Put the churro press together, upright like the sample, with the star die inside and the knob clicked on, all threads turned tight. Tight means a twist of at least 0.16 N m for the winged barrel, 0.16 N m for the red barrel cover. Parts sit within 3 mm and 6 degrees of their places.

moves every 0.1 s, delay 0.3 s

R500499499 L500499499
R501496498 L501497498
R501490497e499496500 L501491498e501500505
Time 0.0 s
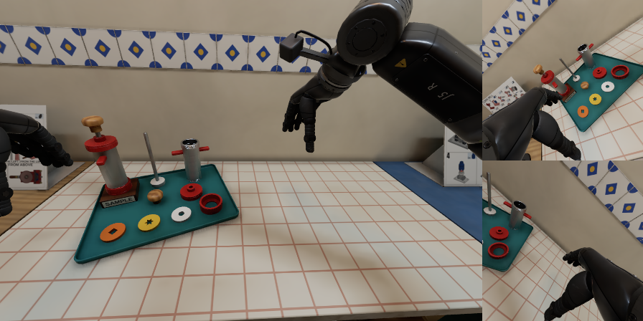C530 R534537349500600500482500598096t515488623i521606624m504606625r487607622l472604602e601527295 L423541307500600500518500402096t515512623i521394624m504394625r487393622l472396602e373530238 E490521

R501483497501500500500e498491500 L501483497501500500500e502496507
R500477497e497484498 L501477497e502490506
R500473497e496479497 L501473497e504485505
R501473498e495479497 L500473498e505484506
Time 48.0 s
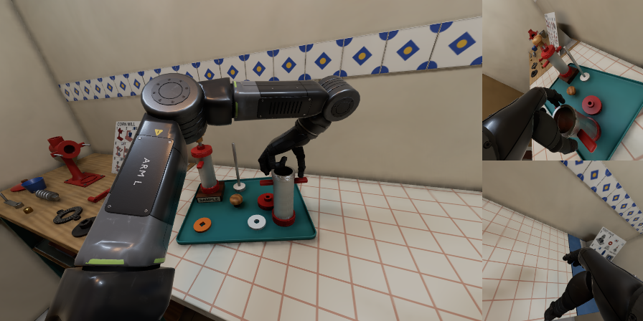C526 R620538268500600500572500569096t515488623i521606624m504606625r487607622l472604602e615536188 L523565359500600500592500460076t515499625i524408625m506407626r490460566l479461560e470511331 E547521

L500500500
hold
hold
L499499500
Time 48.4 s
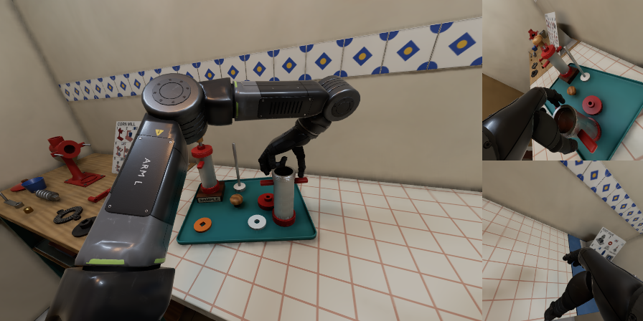C526 R621538268500600500572500569096t515488623i521606624m504606625r487607622l472604602e615536188 L523565359500600500592500460076t515499625i524408625m506407626r490460566l479461560e470511331 E547521

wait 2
Lt500498500i500503500m500502500
Lt500496500i500505500m500505500
Li500505500
Lt500496500i500505500m500505500
Lt500496500i500505500m500505500
Lt500496500i500505500m500505500
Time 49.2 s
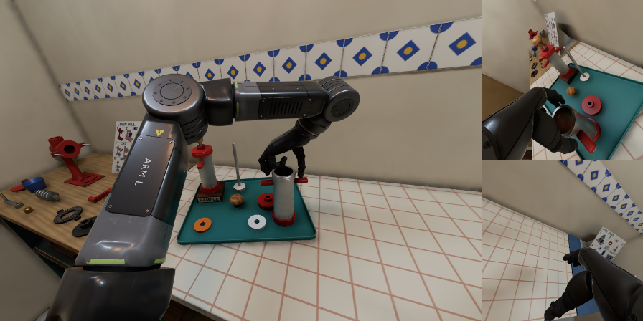C526 R621538268500600500572500569096t515488623i521606624m504606625r487607622l472604602e615536188 L523565360500600500592500460073t515497625i524410625m506409626r490460566l479461560e471511332 E547521

Lt500496500i500505500m500505500
Lt500496500i500505500m501501500
Lt500493500i499503500m500504499l500500499
Lt501477497i499510499m500511497r500499498l500500498
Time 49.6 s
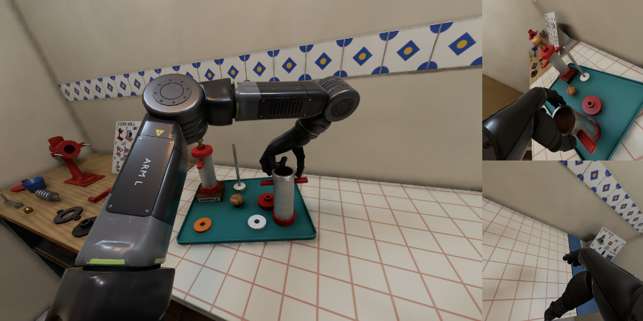C526 R621538268500600500572500569096t515488623i521606624m504606625r487607622l472604602e615536188 L523565360500600500592500460061t515493625i524417625m506416626r490460566l479461560e471511332 E547521

Lt503462492i498518497m499519495r500500497l501500497
Lt503459490i498521497m500520495r500500497
L499499499500501500500t503458489i498523496m500523494r500500497l501499497
L499503499500507500500r500500497
L499507499500516500500i498523496r500500497l501499498
L499507498500532500500r500500497l500500498
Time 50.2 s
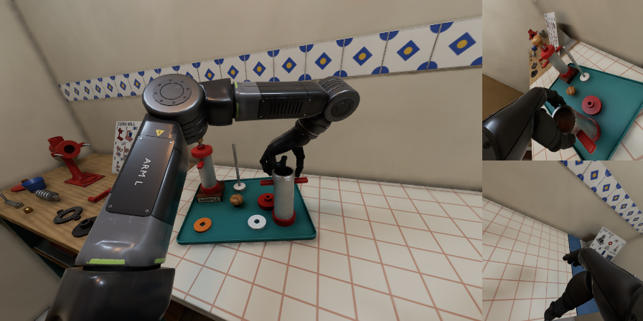C526 R621538268500600500572500569096t515488623i521606624m504606625r487607622l472604602e615536188 L523565360500600500591500460056t515489624i524419625m506417625r490460563l479461557e471511331 E547521

L499507498500546500500e467501504
L499507498499553500500r500499497l500500498e458505505
L499507498499556501500e453511506
L498507498499557501500e450528512
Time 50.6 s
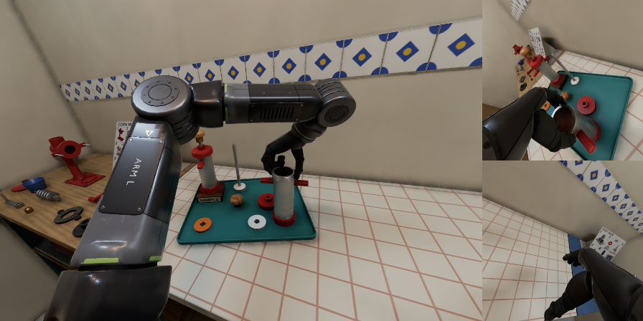C526 R621538268500600500572500569096t515488623i521606624m504606625r487607622l472604602e615536188 L523565360501600501580500439056t516489624i525419625m506417625r490460560l479460555e466511333 E547521

L498507498500556501500r499499499l500499499
L497507498500555500500
L497507498500556500500
L496507498499555501500r500499499l500499499
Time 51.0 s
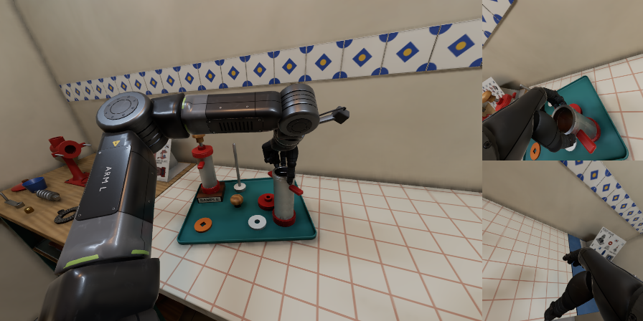C526 R621538268500600500572500569096t515488623i521606624m504606625r487607622l472604602e615536189 L524566360501600500505500400056t515489624i525419625m506417625r490459557l479460553e448516335 E547521

L496507498500553501500e471528499
L496507499500552500500e480522499
L496507499499551500500
L496507500499551501500e502520507
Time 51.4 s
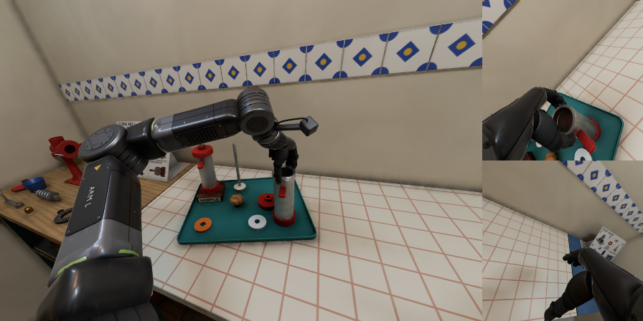C526 R621538268500600500572500569096t515488623i521606624m504606625r487607622l472604602e615536188 L524566359500600500433500426056t515489624i525419625m506417625r490458556l478459551e430530337 E547521

L496507501500552501500e511519510
L497507501500554501500
L497507501499556501500
L497507501499557501500
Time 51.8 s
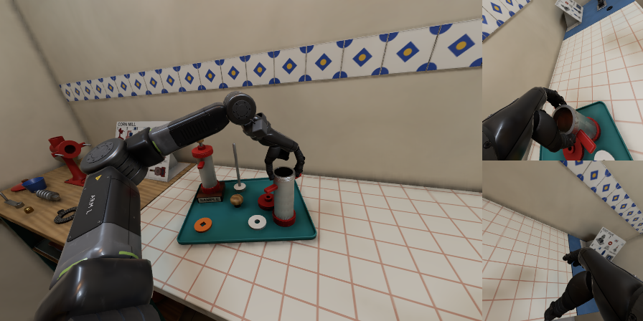C526 R621538268500600500572500569096t515488623i521606624m504606625r487607622l472604602e615536189 L523566359500600500401500489056t515489624i525419625m506417625r490458556l478458551e426537338 E547521

L497507502499556501500
L497507502500555501500e550496508
L498507502500555501500e552491503
L498507502500543501500e543493502
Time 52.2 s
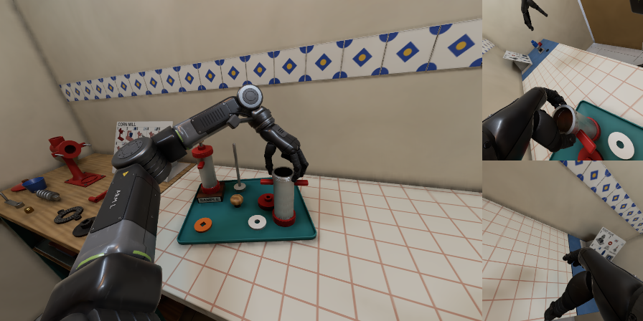C526 R621538268500600500572500569096t515488623i521606624m504606625r487607622l472604602e615536189 L523566359500600500422500562056t515489624i525419625m506417625r490458556l478458551e438540343 E547521

L498507501500521501500
L498507501500506501500
hold
hold
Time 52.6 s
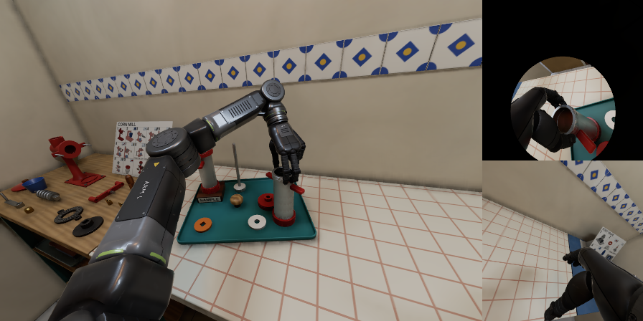C526 R621538268500600500572500569096t515488623i521606624m504606625r487607622l472604602e615536189 L522566359501600500476500597056t515489624i525419625m506417625r490458556l478458551e457537345 E547521

L498503501t502470494i498516498m500516497
L498500501t501491500i499505500m500505500
L499500501t500501500i500499500m500499500
Lt500501500i500499500m500499500
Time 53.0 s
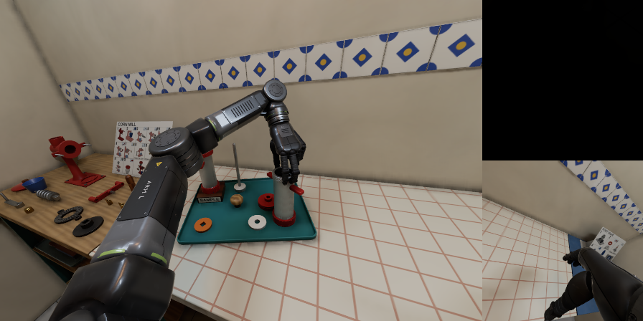C526 R621538268500600500572500569096t515488623i521606624m504606625r487607622l472604602e615536189 L522566359501600500478500598056t515489624i525419625m506417625r490458556l478458551e459536345 E547521

Lt500501500i500498500m500498500
L499500500500499500500t500502500i500498500m500498500
L500499500500492500500t500507500i500494500m500495500r500501502l500501501
L501497500500483500500t500509500i499489500m500489500r500501504l501502503
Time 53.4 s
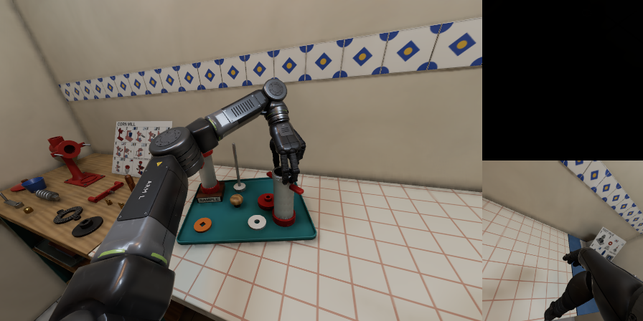C526 R621538268500600500572500569096t515488623i521606624m504606625r487607622l472604602e615536188 L522566359500600500478500598060t515491624i525417625m506415625r490458556l478458551e459536344 E547521

L501497499501467500500t500506500m500488500l501502506
L500498499501454500500i499497500m500495500r500501507l500500504e456502496
L499499499500446500500m500502500r500501505l500500502
L499499498500445499500t500499500i500502500m500505500r500501505l500500502e451503490
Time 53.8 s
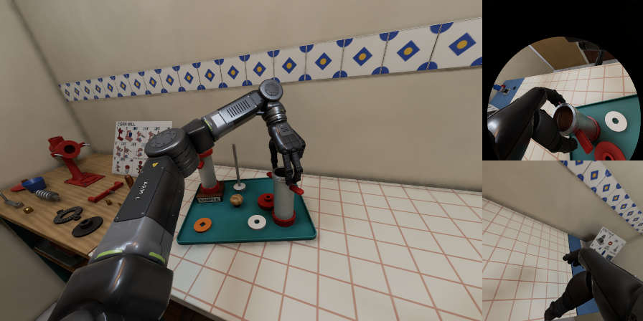C526 R621538268500600500572500569096t515488623i521606624m504606625r487607622l472604602e615536188 L522566360500600500467500594072t515497625i525410626m506409625r490459558l478459552e456537344 E547521

L500499498500444499500r500500502
L500499498500445499500
L500499499500446499500r500500501l500500502e474499490
L500498499501447499500
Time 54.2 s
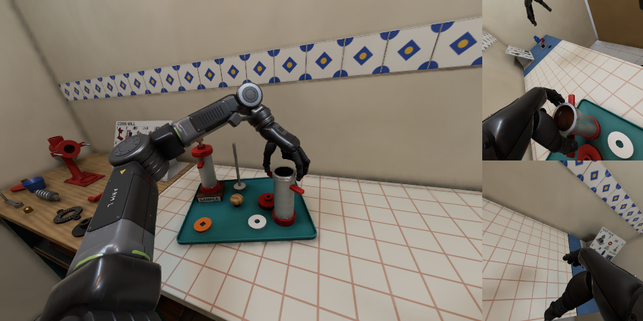C526 R620538267500600500572500569096t515488623i521606624m504606625r487607622l472604602e615536188 L523565360499600500413499550078t515500624i524407625m506406625r490460564l478460557e438537342 E547521

L500498498501448499500
L500499498500448500500l501500501
L501499499500446500500e515478499
L501498499500445500500
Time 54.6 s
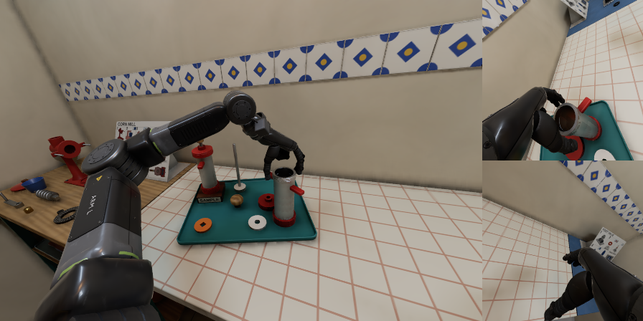C526 R621538268500600500572500570096t515488623i521606624m504606625r487607622l472604602e615536188 L523566360499600500406499466077t515499624i524407625m506407625r490460566l478460559e426538338 E547521

L500498499501445500500
L500498499500444500500e542469500
L500499499500445501500
L500499499500444501500e551473496
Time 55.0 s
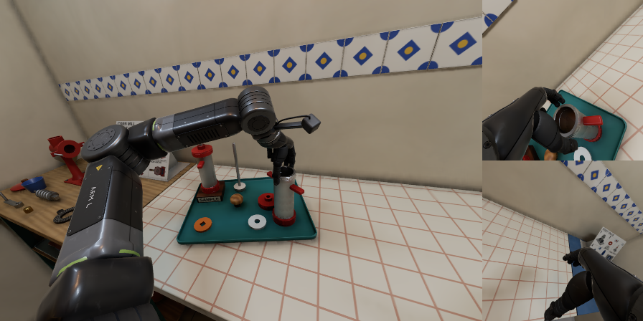C526 R621538268500600500572500569096t515488623i521606624m504606625r487607622l472604602e615536188 L523565360501600499456499410077t515499624i524407625m506407625r490460566l479461560e431530337 E547521

L500500498500444501500
L499499498499444501500e550478490
L499499498499445501500e547483489
L499498498500447501500e544485487
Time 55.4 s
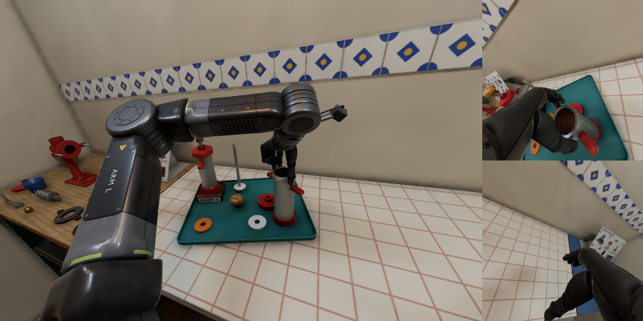C526 R621538268500600500572500569096t515488623i521606624m504606625r487607622l472604602e615536188 L523565360501600500522500402077t515499624i524407625m506407625r490460566l479461560e449519337 E547521

L499500499500463501500
L500498499500483500500
hold
hold
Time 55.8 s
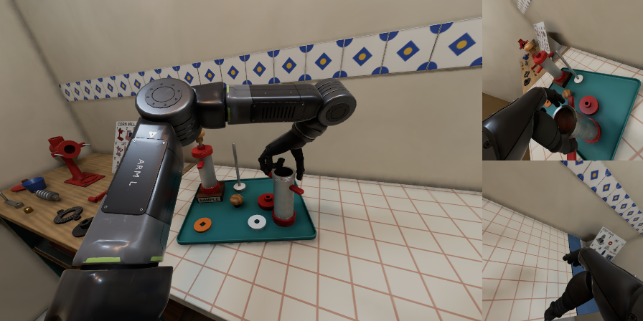C526 R621538268500600500572500569096t515488623i521606624m504606625r487607622l472604602e615536188 L523566360500600500584500446077t515499624i524407625m506407625r490460566l479461560e467512333 E547521

hold
hold
Lt500499500i500501500m500501500
L499499500t500496500i500505500m500505500
hold
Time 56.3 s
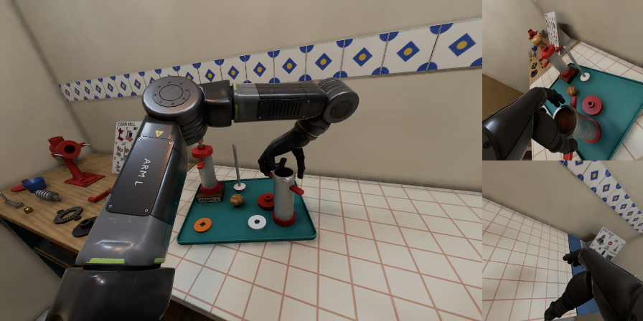C526 R621538268500600500572500569096t515488623i521606624m504606625r487607622l472604602e615536188 L523565359500600500591500460077t515499624i524407625m506407625r490460566l479461560e470512332 E547521

Lt500496500i500505500m500505500
Lt500496500i500505500m500505500
Lt500496500i500505500m500505500
Lt500496500i500505500m500505500
Lt500501500i500505500m500505500
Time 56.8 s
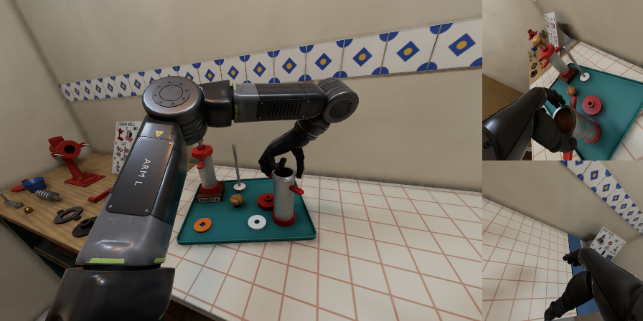C526 R621538268500600500572500569096t515488623i521606624m504606625r487607622l472604602e615536188 L523565360500600500591500459068t515495624i524412625m506412625r490460566l479461560e470512332 E547521

Lt500501500i500505500m500501500
Lt500495500i500502500m500502499
Lt501477498i499508499m500509498r500500498l500500498
Lt503462493i498515498m499516496r500500497
Lt503457490i498520497m499520495l501500497
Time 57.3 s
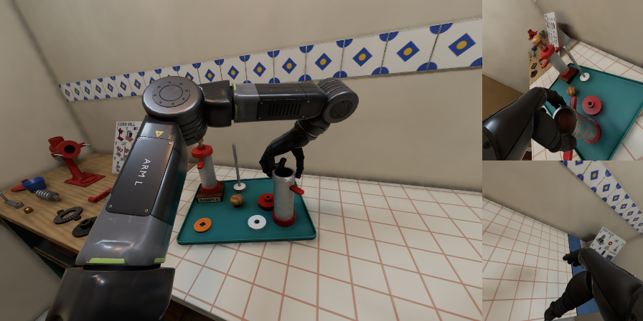C526 R621538268500600500572500569096t515488623i521606624m504606625r487607622l472604602e615536188 L523565360500600500591500459061t515494624i524418625m506417626r490460566l479461560e470512332 E547521

L499502499500505500500r500500497
L499506499500513500500t503457489i498523496m500523494r500500497l501500498e494499500
L499507499500528500500r500500497l500500498e483499501
L499507499500544500500r500500497l500500498e470502504
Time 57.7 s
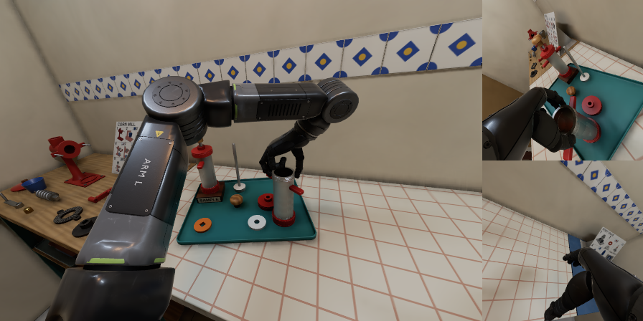C526 R621538268500600500572500569096t515488623i521606624m504606625r487607622l472604602e615536188 L523566360500600500591500459057t515490624i524419625m506418625r490460564l479460557e470512332 E547521

L500507499499553500500e459506506
L499507499499556501500r500499497l500499498e454511507
L500507498499556501500e452526512
L500507498500557500500
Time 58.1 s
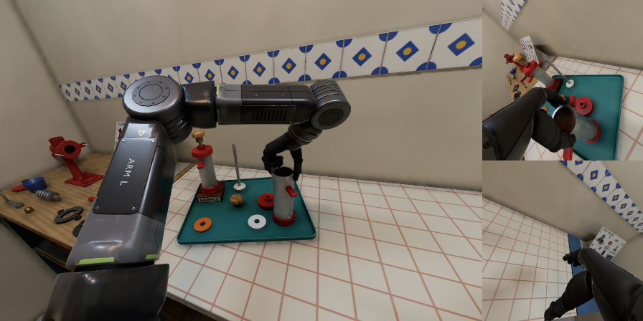C526 R621538268500600500572500569096t515488623i521606624m504606625r487607622l472604602e615536189 L523566360501600501563500423056t516490624i524419625m506418625r490460560l479460555e463511333 E547521

L499507498500557500500r499499498l500499498
L498507498500556501500
L498507498499555501500e461533501
L498507498499554500500m500522494r500498499e469528499
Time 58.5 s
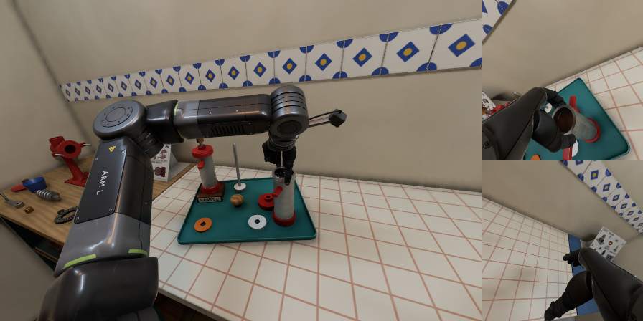C526 R621538268500600500572500569096t515488623i521606624m504606625r487607622l472604602e615536189 L524566360501600500489500401056t515490624i524419625m506418625r490459558l479459553e444519336 E547521

L498507498500553500500
L498507498500551500500
L498507499499552500500
L498507499499552500500e510520510
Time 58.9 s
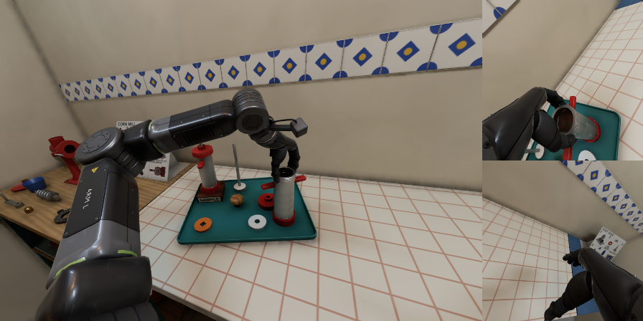C526 R621538268500600500572500569096t515488623i521606624m504606625r487607622l472604602e615536189 L524566359500600500423500436056t515490624i524419625m506418625r490458556l478458551e428531337 E547521

L497507499500553500500
L497507499500555501500
L498507500500557501500
L498507500499556501500
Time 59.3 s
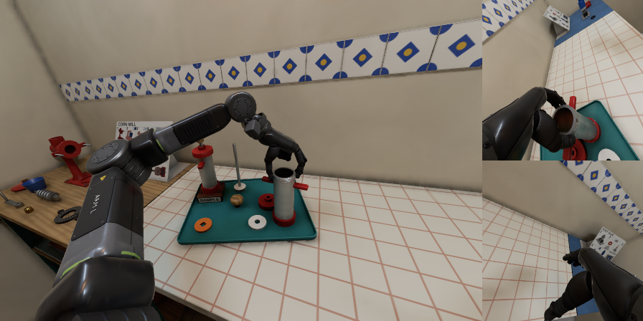C526 R621538268500600500572500569096t515488623i521606624m504606625r487607622l472604602e615536188 L524566359500600500400500495056t515490624i524419625m506418625r490457556l478458551e428538339 E547521

L498507500499556501500e549497508
L498507500499556501500e553493505
L498507500500547501500e544494502
L498507500500526501500e525498501
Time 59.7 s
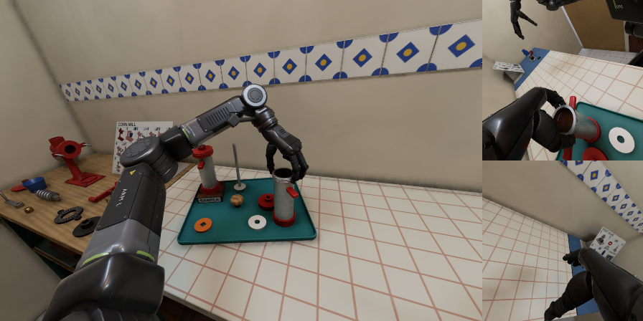C526 R621538268500600500572500569096t515488623i521606624m504606625r487607622l472604602e615536188 L523566359500600500432500573056t515490624i524419625m506418625r490457556l478458551e442540344 E547521

hold
hold
hold
L499503500t503464492i498517497m500518496
